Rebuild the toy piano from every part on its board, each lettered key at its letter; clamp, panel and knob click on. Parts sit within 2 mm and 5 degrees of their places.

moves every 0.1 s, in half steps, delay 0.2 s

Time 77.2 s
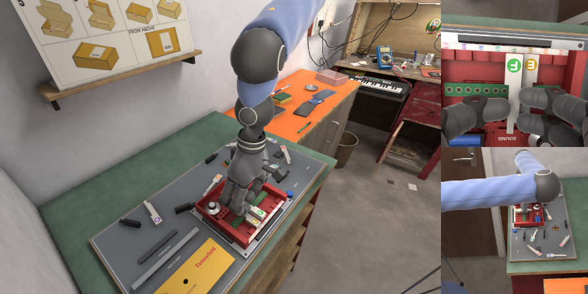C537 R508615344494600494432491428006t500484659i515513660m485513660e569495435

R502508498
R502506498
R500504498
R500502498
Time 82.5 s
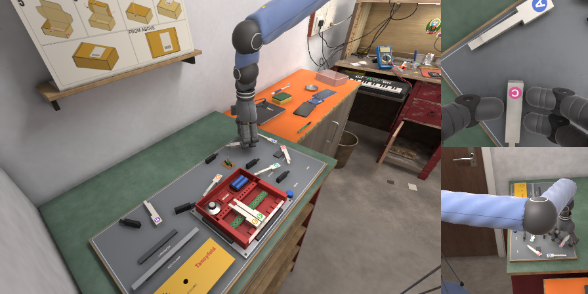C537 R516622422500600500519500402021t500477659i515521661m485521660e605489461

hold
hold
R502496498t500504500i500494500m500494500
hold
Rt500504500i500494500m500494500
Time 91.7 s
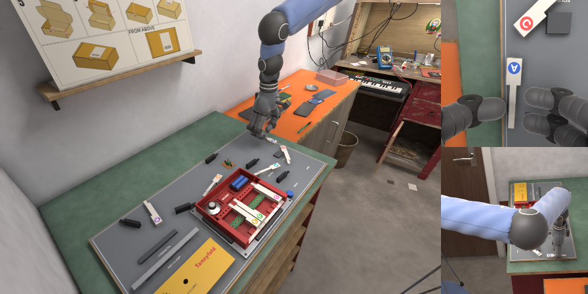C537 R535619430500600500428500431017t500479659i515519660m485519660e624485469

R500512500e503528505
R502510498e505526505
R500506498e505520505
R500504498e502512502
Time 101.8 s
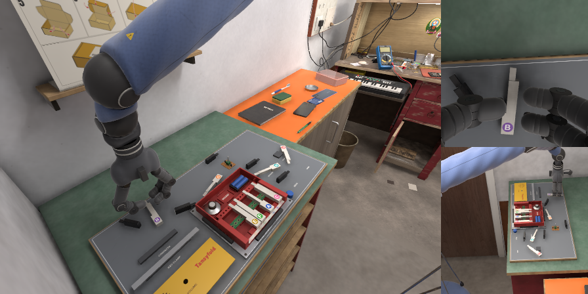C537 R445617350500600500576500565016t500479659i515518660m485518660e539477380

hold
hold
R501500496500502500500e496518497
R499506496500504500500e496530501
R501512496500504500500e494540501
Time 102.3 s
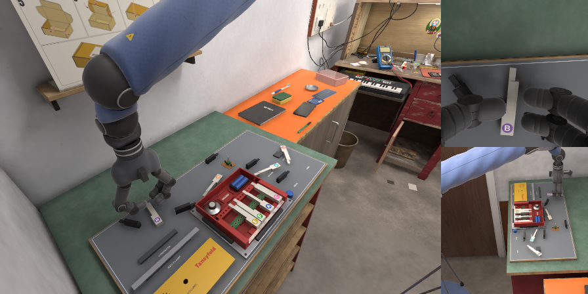C537 R445617350500600500576500565016t500479659i515518660m485518660e539479381

R501514496500504500500e494538499
R503516496e494534497
R501510496e496530499
R501508496e496532499
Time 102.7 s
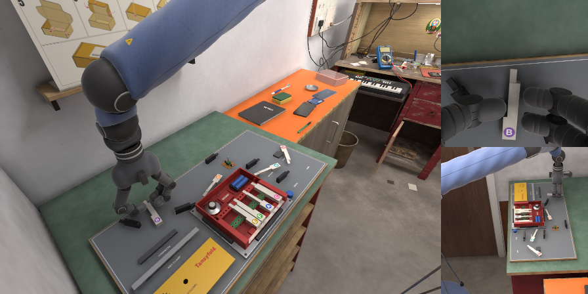C537 R444620349500600500578500563016t500479659i515518660m485518660e538484383

Re496532499
hold
R502498498
hold
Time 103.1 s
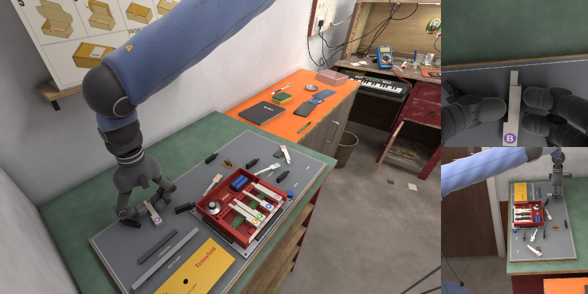C537 R444622349500600500578500562016t500479659i515518660m485518660e538489384

hold
Rt500505499i500496500m500496500
Ri500495500
Rt500505500m500495500
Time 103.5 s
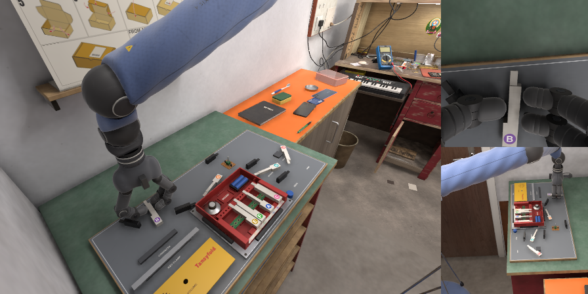C537 R444622349500600500578500562016t500480659i515518660m485518660e538489384

Rt500503500i500495500m500495500
Rt500503500i500495500m500495500
Rt500499500i500500499m500500499
Rt500502498i500499498m500499498
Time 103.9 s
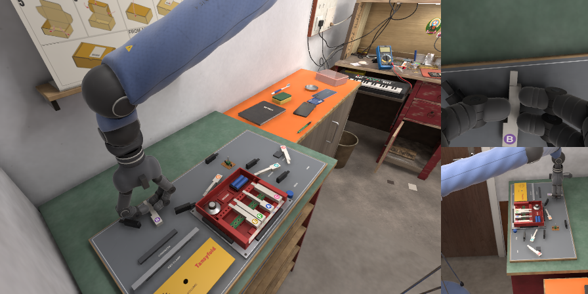C537 R444622349500600500578500562006t500484659i515513660m485513660e538489384

Ri500499498
R502496498t500503498i500498499m500498499
R505486497
R511472498
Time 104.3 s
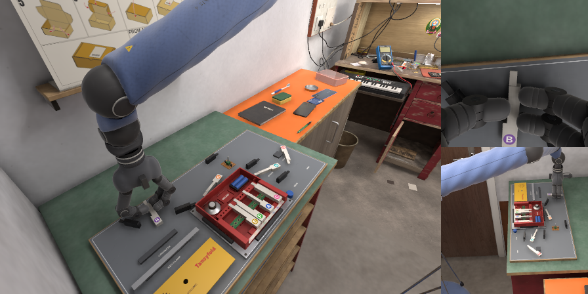C537 R444622349500600500578500562006t500484659i515513660m485513659e538489384

R528454501500498500500
R548442504
R574450507502496498500
R596466509503494496500
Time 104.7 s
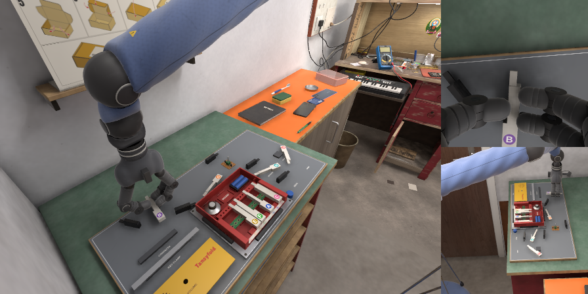C537 R448616350500600500578500563006t500484659i515513660m485513659e540485388

R614486510503494494500
R624494512501494494500e541478568
R628498511501492496500e543478567
R628496511503492496500
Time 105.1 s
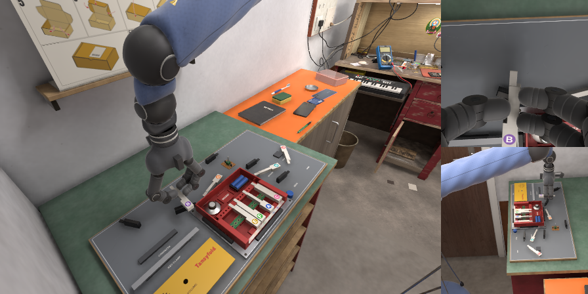C537 R469610352501600502575498566006t500484659i515513660m485513659e548475402

R630498509503494494500
R628498511503494494500
R620500511503494494500e538490547
R608502509501494494500e533494540
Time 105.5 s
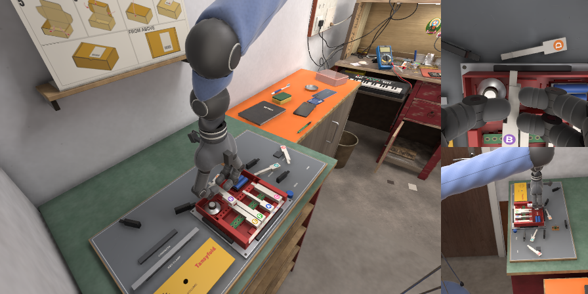C537 R495610354502600504572496570006t500484659i515513660m485513659e558470416

R586506505501496496500e525500531
R564510503501496496500
R536512500
R516508499
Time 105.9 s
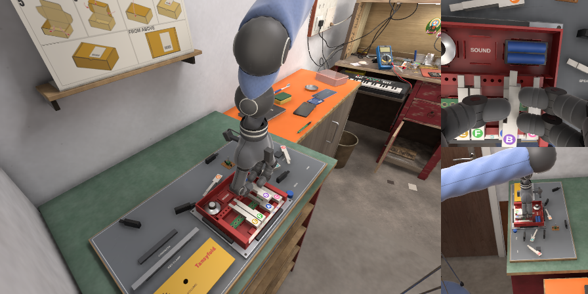C537 R516611356503600505569494572006t500484659i515513660m485513659e566468425

R507504497
hold
R502498498
hold
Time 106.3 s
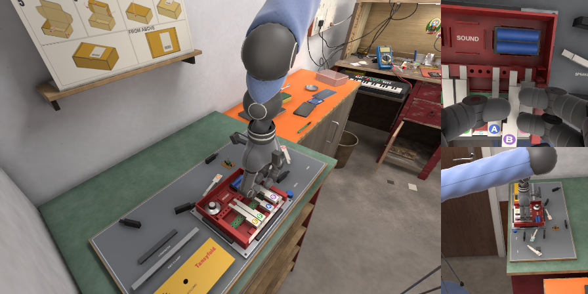C537 R519613356504600505568493573006t500484659i515513660m485513659e567469427

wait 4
R501502496498500502500
R501504496497500504500
R500506498
R500508498
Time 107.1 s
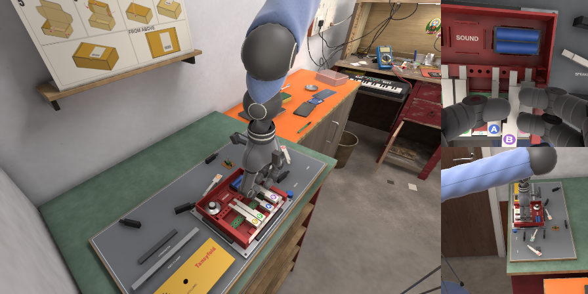C537 R519614356504600505568494573006t500484659i515513660m485513659e567470427

R501510496
R503510496
R503506496
R502504498
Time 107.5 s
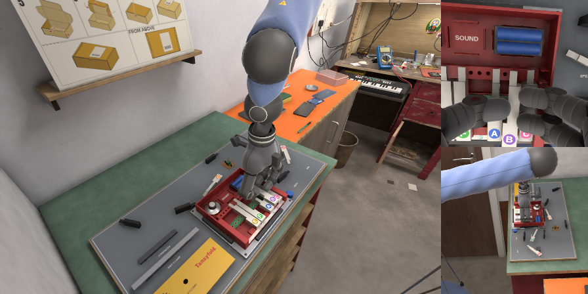C537 R519616356503600504568495573006t500484659i515513660m485513659e567471428

hold
hold
hold
Ri500498500m500498500
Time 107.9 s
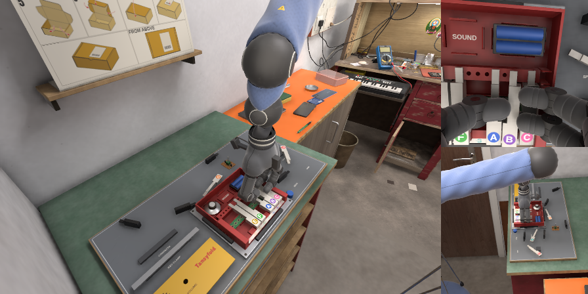C537 R519617356503600504568495573006t500484659i515513660m485513659e567472428

Rt500501499i500499500m500499500
Rt500499500i500501500m500501500
Rt500498500i500502499m500502499
Rt500496500i500504500m500504500
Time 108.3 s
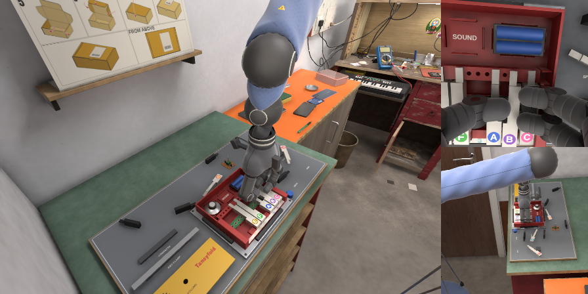C537 R519617356503600504568495573006t500484658i515513660m485513660e567472428

Rt500495500i500505500m500505500
Rt500494500i500506500m500506500
Ri500506500m500506500
Rt500498500i500506501m500505501
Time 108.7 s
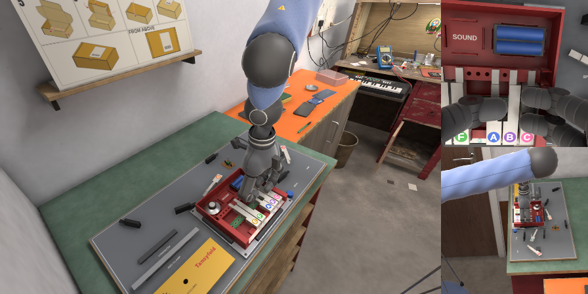C537 R519617356503600504568495573015t500480658i515517659m485517659e567472428

hold
Rm500503502
R502494500i500503502
R506486503500502500500
R513480517500510502500
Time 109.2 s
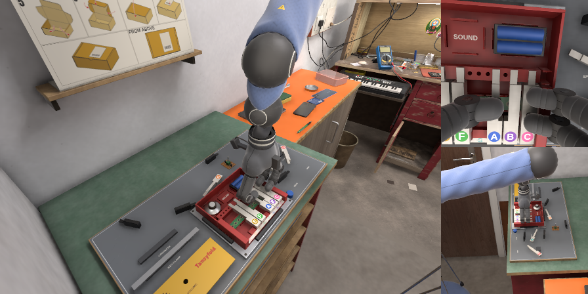C537 R519617356503600504568495573022t500477658i515522659m485521659e567472428

R525476533500518502500i500499500m500499500
R540480560500528502500i500498499m500498499e560494560
R552488582498538502500e580502575
R563494601498548502500i500498499
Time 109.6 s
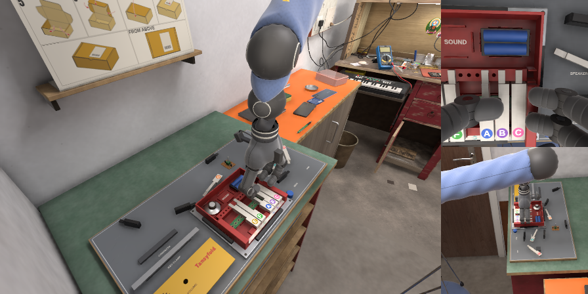C537 R522614360503600504573496568024t500477658i515524661m485523661e571471432

R571498612498556502500i500499500
R575500617500558502500e629522594
R573500613500556502500
R562506594500546502500e625550575
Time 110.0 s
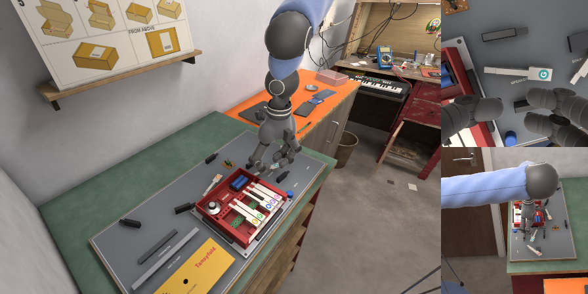C537 R535613380502600501592498540022t500477658i515522660m485522660e593472451

R551516576502538502500e607570562
R533518553502526500500e572564539
R519512528502514500500e543542522
R508506512502506500500e519524509
